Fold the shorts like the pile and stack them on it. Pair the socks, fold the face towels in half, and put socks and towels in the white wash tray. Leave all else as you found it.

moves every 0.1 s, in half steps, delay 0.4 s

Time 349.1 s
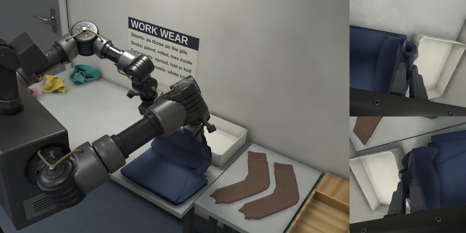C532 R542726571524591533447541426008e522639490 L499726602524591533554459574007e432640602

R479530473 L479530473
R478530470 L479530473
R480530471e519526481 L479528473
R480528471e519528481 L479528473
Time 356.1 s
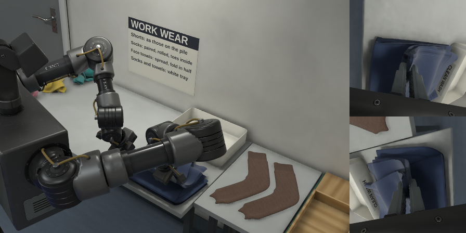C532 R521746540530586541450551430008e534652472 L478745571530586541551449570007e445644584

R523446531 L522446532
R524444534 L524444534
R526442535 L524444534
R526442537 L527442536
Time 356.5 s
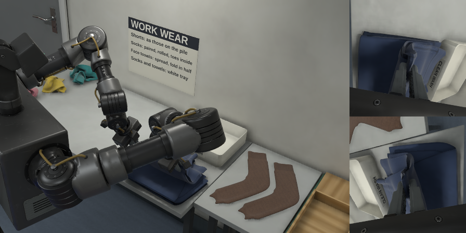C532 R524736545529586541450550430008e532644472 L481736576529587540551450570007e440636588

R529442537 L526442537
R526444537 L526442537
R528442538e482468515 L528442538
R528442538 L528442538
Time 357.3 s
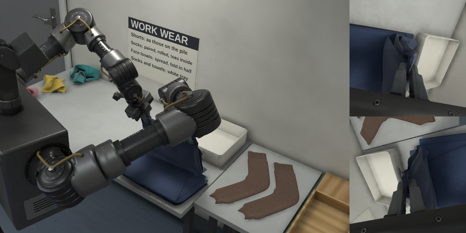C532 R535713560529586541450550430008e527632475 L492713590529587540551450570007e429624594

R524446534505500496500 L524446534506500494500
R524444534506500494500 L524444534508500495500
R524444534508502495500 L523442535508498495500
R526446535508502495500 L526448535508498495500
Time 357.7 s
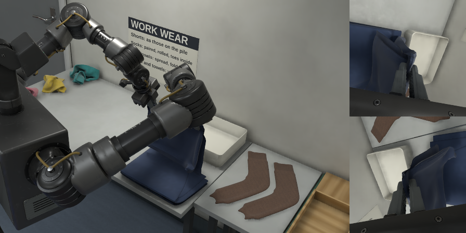C532 R540703567530586541450551430008e524629479 L497703598530586541551450570007e426620594

R526454535508500495500 L526452535506500494500
R526464537506500494500 L527464536506500494500
R528474538506500494500 L527474540507500493500
R531486545509500494500e486506531 L531488545509500494500
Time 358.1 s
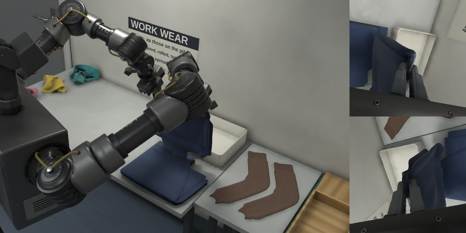C532 R545693574532584545451555433008e521626482 L502693605532584545549445568007e425616592

R538494549511500493500 L537494551510500492500
R541498556511500493500 L544498555511500493500e520520494
R545500561510500492500 L545498561512500491500e520520494
R543498559511500490500 L542498558512500491500
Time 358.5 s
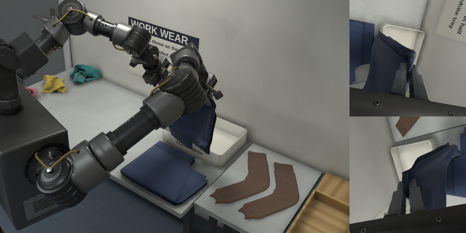C532 R551687581535580548453559435008e517626487 L507687612535580548547441565007e426617591

R537500554511500490500 L537498554511500490500
R529498541512500491500 L529498541511500490500e514532511
R520500529511500493500 L520500529510500492500e510528513
R513506513 L510506513
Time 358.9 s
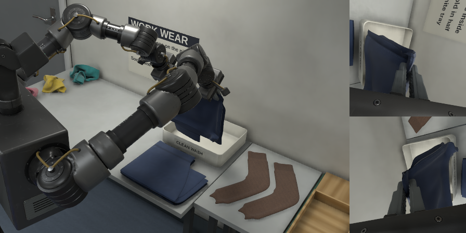C532 R559687593538575553456566439008e514632496 L516687624539575554544434561007e430621590

R505512503500500500500 L504512505501500498500
R498524499496500502500 L498524499497500501500
R497534498495500504500 L497534498496500502500
R498546499495500504500 L498544499495500504500e509534515
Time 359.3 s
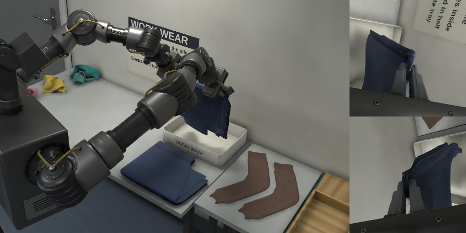C532 R564688600542570558459571443008e513637500 L521688630542570557541429557007e432626592

R500552500495500504500 L498552499495500504500e511540516
R498560499496500502500 L498560499495500504500
R498566499496500502500 L499566497496500502500
R498570496495500504500 L499568497496500502500
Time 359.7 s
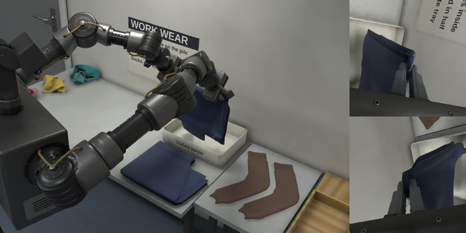C532 R564696599540573556457568441008e513640502 L521695630540573555543432559007e433630594

R498570496495500504500 L498568496496500502500
R499546497 L498546499
L498520499
hold
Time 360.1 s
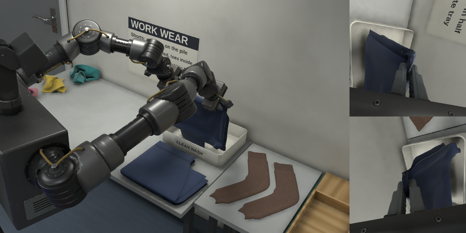C532 R563709599538576553456565439008e514647504 L520709630538576553544435561007e435638597

hold
hold
hold
hold
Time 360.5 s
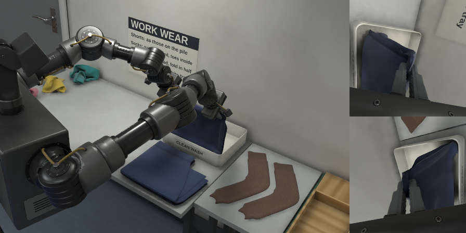C532 R563713599538576553455565438008e514651505 L520713630538576552545435562007e436642598

L502498501
hold
L500498500
hold
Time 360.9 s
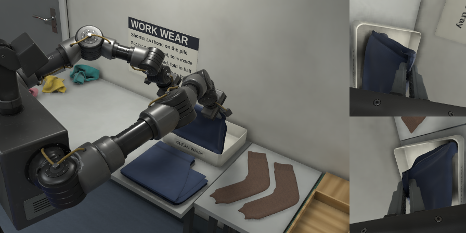C532 R563713599537576553455565438008e514651505 L520713630538576552545435562007e436642598

hold
hold
hold
hold
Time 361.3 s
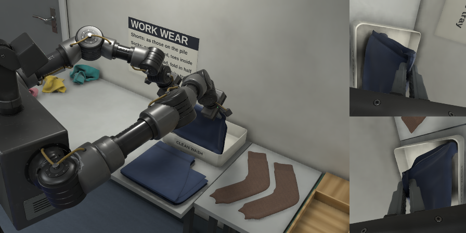C532 R563713599538576553455565438008e514651505 L521713630538576552545435562007e436642597

hold
hold
hold
hold
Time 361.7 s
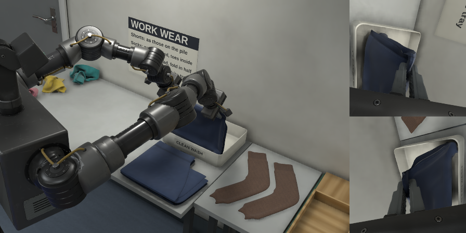C532 R563713599538576553455565438008e514651505 L521713630538576552545435562007e436642597

R491500488497500501500 L491498488499500502500
R481500477 L481500477496500502500
R478500468496500502500e519472469 L477500469
R476502466496500502500 L475502468497498501500
R478504468496500502500 L477504469496500502500
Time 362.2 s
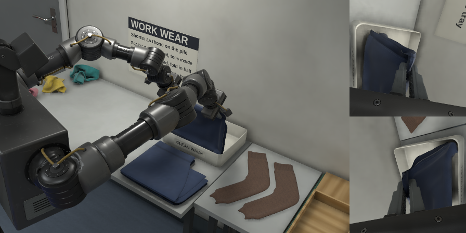C532 R563713599538576553455565438008e515650504 L520713630538576552545435562007e436642597

R478506470496500502500 L478508470
R478508470496500502500 L478508470498500503500
R478508470496500502500 L478508470498500503500
R478508470496500502500 L477506472496498502500e496490500
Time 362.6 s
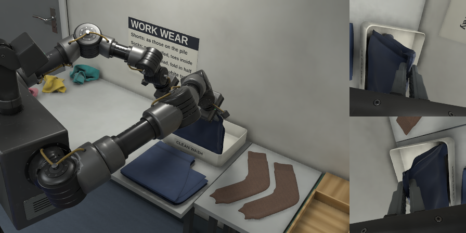C532 R559714593537578551455563437008e519646498 L516714624537578551545437563007e434640599

R478508470498500503500 L477508472496500502500e496490500
R477510472498500503500 L477510472496500502500
R479512473496500502500 L479512473
R481514474496500502500 L479512473496500502500
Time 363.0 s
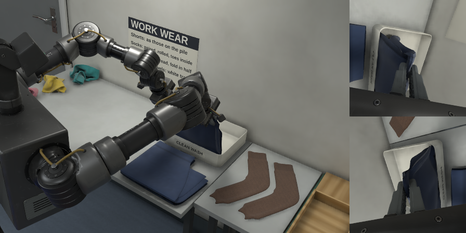C532 R555716587536580549454560435008e521644494 L512715618536580549547439564007e433639600

R479516473 L479516473
R480518471498500503500 L479518473
R480522471 L480522471499498502500
R482524472496500502500 L482522472498498503500
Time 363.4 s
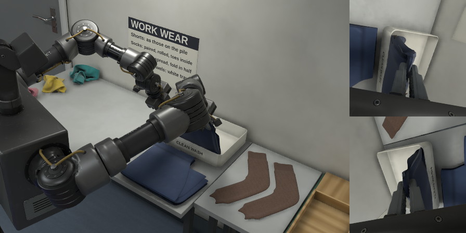C532 R551718582534581547453558434008e524643490 L508717613535581547548441566007e432638600

R481524474e506500490 L482524472496500502500
R481524474496500502500 L481526474496500502500
R479524473 L478526475
R479526473 L481526474498500503500
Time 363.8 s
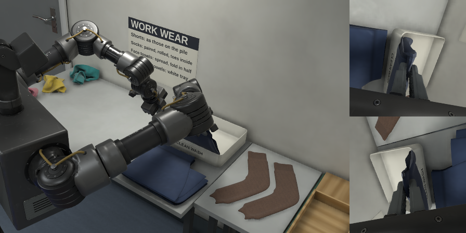C532 R547722577533582546452557433008e526644486 L504721608533582546548443567007e432639600

R482526472497500501500 L481524474
R481524474496500502500 L482524472496500502500
R481522474 L479524473
R479522473 L479524473e506504494
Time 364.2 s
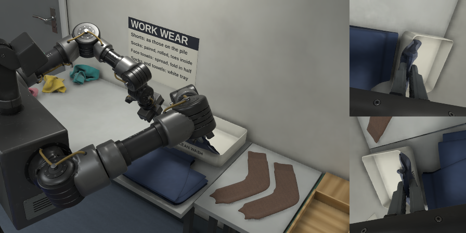C532 R543727571532583545451555432008e528645484 L500727602532584545549445568007e433642600

R479524473499500502500 L479522473
R479524473 L480522471e508494486
R479524473 L480524471e512492481
R481522474 L481522474e512494481
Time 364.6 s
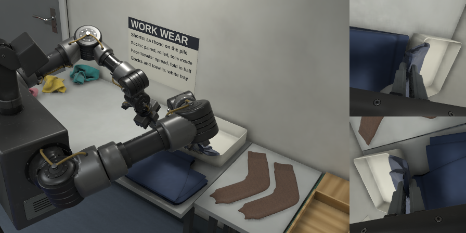C532 R539732566532584543450554432008e529647481 L496732597531585543549447569007e434644600

R482522472 L479522473
R480522471e506506490 L479524473
R479524473e505506491 L479524473
R479524473e504506493 L479524473
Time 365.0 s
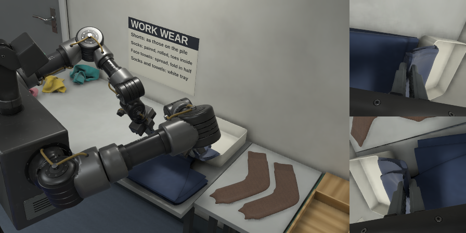C532 R536737561531585543450553431008e531649479 L493736592531585543549447569007e437643597

R479524473 L479522473
R482520472 L481522474
R482522472 L481522474
R482522472 L482522472
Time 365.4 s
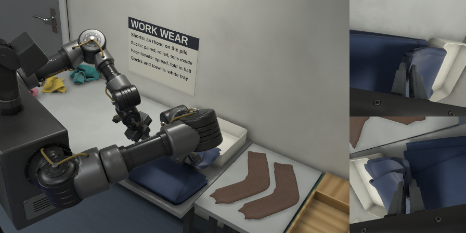C532 R532742555531585543450553431008e532651477 L489742586531585543549447569007e439646594

R479522473 L479522473e517500473
R481522474 L479522473e518494467
R481520474 L479520473e518496467
R481520474501500498500 L481518474e516508474
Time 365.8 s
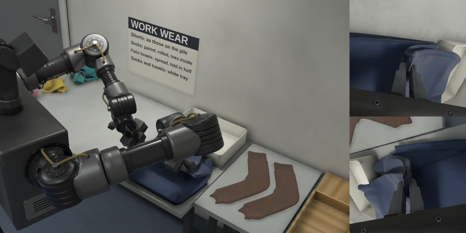C532 R528746551531585543450553431008e533653475 L486746582531585543549447569007e442649592

R481520474 L481518474500500500500e516514474
R481520474 L481520474
R481520474 L481520474501500498500
R481518474 L481520474
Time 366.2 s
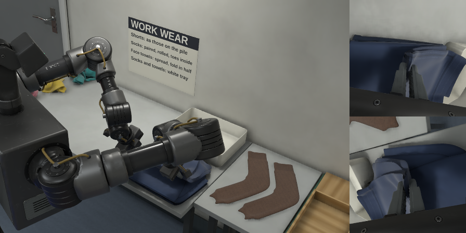C532 R525750546531585543450553431008e534656474 L482750576531585543549447569007e445649586

R482518475503500499500 L481518477
R487512483 L487512483
hold
hold
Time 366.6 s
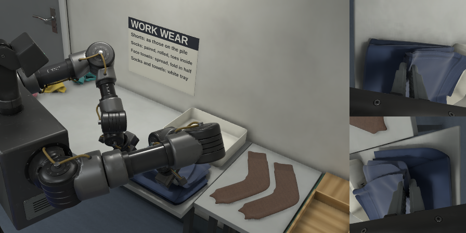C532 R521754541532584543450554432008e535659473 L478754572532584544549446568007e449652581

hold
hold
R500498500
hold
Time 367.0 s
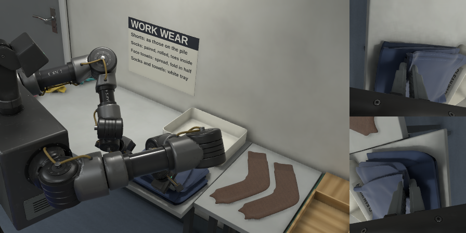C532 R519756538532584545451555432008e535661473 L476756569532584544549446568007e450654579

R498500499 L497500498
R495506490 L494506491
R490510482 L490510482503500499500
R489510479501500498500 L489510479
R490506482 L490506482
R491504488 L491504488
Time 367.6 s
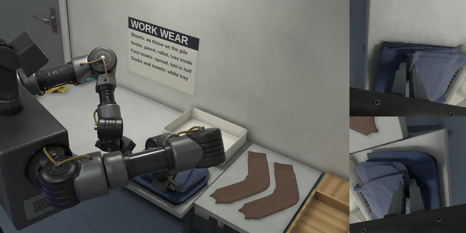C532 R519756537532584544451555432008e536661472 L476756569532584544549446568007e450654579

R494502491500500500514 L493502493500500500515
R494498494499500502500 L494500494
R498494496496500502536e497486505 L496496495496500502536
R498490499496500502500e496480507 L498490496495500504500
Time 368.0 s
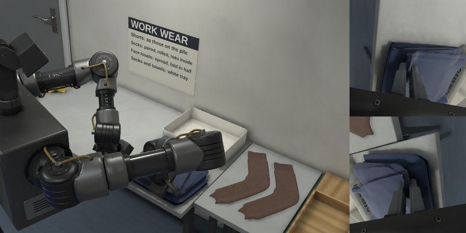C532 R517758534533583545451556433008e536663472 L474758565533583545549444567008e452656574

R498488499496500502500e497480505 L498488499
L500492500497500501500
L500496500
hold
